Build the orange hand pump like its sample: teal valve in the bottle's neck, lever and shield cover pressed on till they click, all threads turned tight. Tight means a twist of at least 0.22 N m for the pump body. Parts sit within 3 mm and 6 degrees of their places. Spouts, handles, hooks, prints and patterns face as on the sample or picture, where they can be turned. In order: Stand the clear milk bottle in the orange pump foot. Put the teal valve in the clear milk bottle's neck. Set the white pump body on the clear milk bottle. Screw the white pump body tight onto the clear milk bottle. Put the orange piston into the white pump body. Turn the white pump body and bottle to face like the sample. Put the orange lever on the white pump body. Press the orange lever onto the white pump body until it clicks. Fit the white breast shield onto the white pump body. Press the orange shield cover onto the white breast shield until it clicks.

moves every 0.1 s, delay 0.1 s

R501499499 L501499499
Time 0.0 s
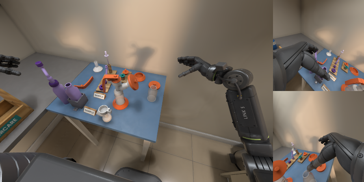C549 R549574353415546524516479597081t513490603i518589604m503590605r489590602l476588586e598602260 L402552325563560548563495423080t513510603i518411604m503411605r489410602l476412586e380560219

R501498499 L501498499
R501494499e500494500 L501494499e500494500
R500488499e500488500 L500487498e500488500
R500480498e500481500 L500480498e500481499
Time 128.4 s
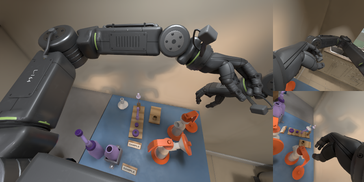C549 R566589314497600500425498566021t513523605i520556605m505556605r492533555l482533550e626540238 L561546290537548420408510463020t513477605i520445605m506445605r492466555l482467550e449538326

hold
hold
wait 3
L499500499
hold
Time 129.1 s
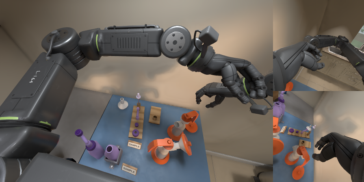C549 R566589314497600500425498566021t513523605i520556605m505556605r492533555l482533550e626540238 L561546289536547419407510464020t513477605i520445605m506445605r492466555l482467550e449539326

L498501499
hold
L498500499
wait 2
B498501494
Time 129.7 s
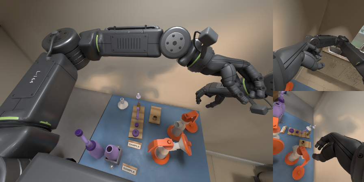C549 R566589314497600500425498566021t513523605i520556605m505556605r492533555l482533550e626540238 L561546289536547419407510464020t513477605i520445605m506445605r492466555l482467550e449540326

B494502481
B490504465
B485505450
B482507439
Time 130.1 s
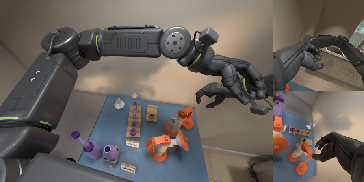C549 R566589313497600500425498566021t513523605i520556605m505556605r492533555l482533550e626540239 L561546289536547419407510464020t513477605i520445605m506445605r492466555l482467550e448539325

B480508433
B480508432
B481507436
B484506444
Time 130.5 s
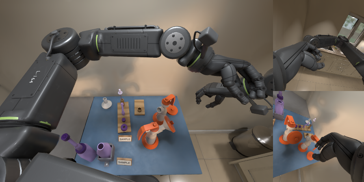C549 R566589314497600500425498566021t513523605i520556605m505556605r492533555l482533550e626540242 L561546289536547419407511464020t513477605i520445605m506445605r492466555l482467550e447539327

B487505456
B491503471
hold
hold
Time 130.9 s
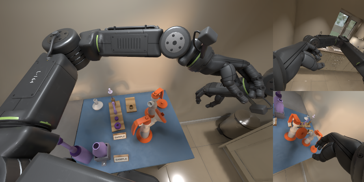C549 R566589314497600500425498566021t513523605i520556605m505556605r492533555l482533550e626540239 L561546290536547419407511464020t513477605i520445605m506445605r492466555l482467550e449540327

hold
hold
hold
hold
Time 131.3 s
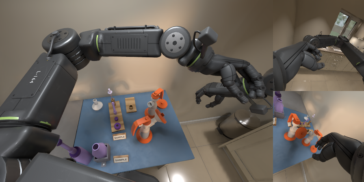C549 R566589314497600500425498566021t513523605i520556605m505556605r492533555l482533550e626540237 L561546289536547419407510464020t513477605i520445605m506445605r492466555l482467550e449540326

hold
hold
hold
L491503503501500501500t500502500i499498500m500497500
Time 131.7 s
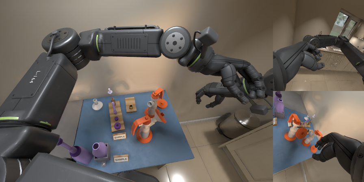C549 R566589314497600500425498566021t513523605i520556605m505556605r492533555l482533550e626540238 L561546289536547419407511464020t513477605i520445605m506445605r492466555l482467550e449540326

L483507507503500502500t500508500i499492500m500492500
L473512512505500503500t500509500i500491500m500491500
L464516516506501504500i500493500
L456520520507501506500
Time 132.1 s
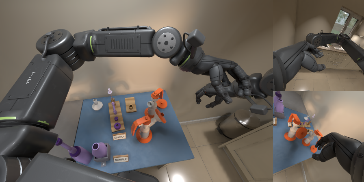C549 R566589314497600500425498566021t513523605i520556605m505556605r492533555l482533550e626540238 L555549292535551421407510465034t513484605i520437605m506437605r492466555l482467550e445541326

L450523523508501507500e457508494
L447524525510500507500
L445525524510500507500
L445525523511500507500
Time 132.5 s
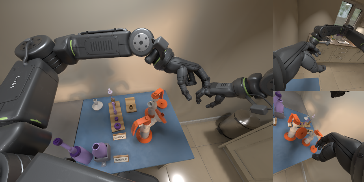C549 R566589314497600500425498566021t513523605i520556605m505556605r492533555l482533550e626540237 L538557301531561427406506465038t513486605i520435605m506435605r492466555l482467550e430544324

L444525522510500508500
L444524522511499508500e457504480
L444525521511498508500e457503477
L444525521511498508500e459503475
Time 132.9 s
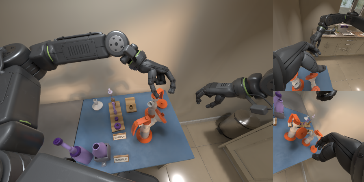C549 R566589314497600500425498566021t513523605i520556605m505556605r492533555l482533550e626540237 L521566308527571434406503465038t513486605i520435605m506435605r492466555l482467550e414547319

L443526520511497508500e459506472
L443526520511496508500e462504470
L444526519512495507500
L445527519512495507500
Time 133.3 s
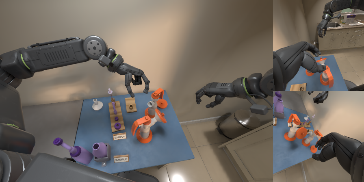C549 R566589314497600500425498566021t513523605i520556605m505556605r492533555l482533550e626540237 L499576317522582447408499460038t513486605i520435605m506435605r492466555l482467550e399548309

L445529519512494508500
L446530520511493508500
L447531520511492508500
L449532520511492507500
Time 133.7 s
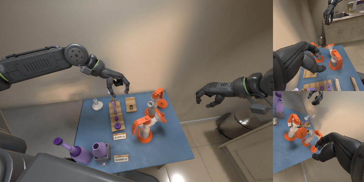C549 R566589314497600500425498566021t513523605i520556605m505556605r492533555l482533550e626540238 L480587325519590461412498453038t513486605i520435605m506435605r492466555l482467550e388550297

L450534521511491507500
L452535522511490507500
L453537523510489507500
L455538524510489507500
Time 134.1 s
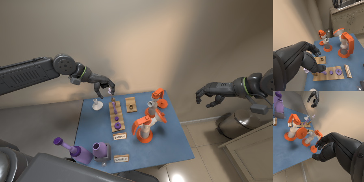C549 R566589314497600500425498566021t513523605i520556605m505556605r492533555l482533550e626540238 L463599334515595475418498443038t513486605i520435605m506435605r492466555l482467550e381553285

L457540525510489507500
L459541526509488507500
L461542527508488507500
L463543528508487507500
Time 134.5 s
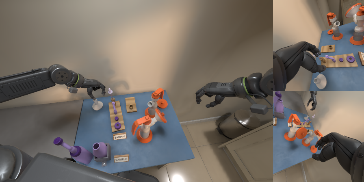C549 R566589314497600500425498566021t513523605i520556605m505556605r492533555l482533550e626540238 L448613344510599487427499432038t513486605i520435605m506435605r492466555l482467550e378554279

L465543529508487507500
L469541528507488506500
L473538526506490506500
L479531521504492505500e507506515
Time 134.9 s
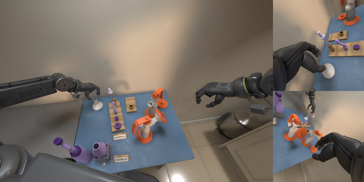C549 R566589314497600500425498566021t513523605i520556605m505556605r492533555l482533550e626540238 L435628354504600496438499422038t513486605i520435605m506435605r492466555l482467550e379556281

L484524517504493504500e507504514
L491514510
hold
hold
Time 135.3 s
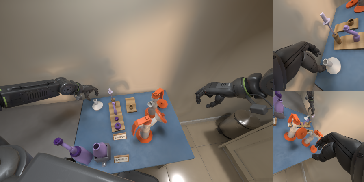C549 R566589314497600500425498566021t513523605i520556605m505556605r492533555l482533550e626540238 L430637360500600500444500417038t513486605i520435605m506435605r492466555l482467550e381558285

hold
hold
hold
L502499500
L503498500
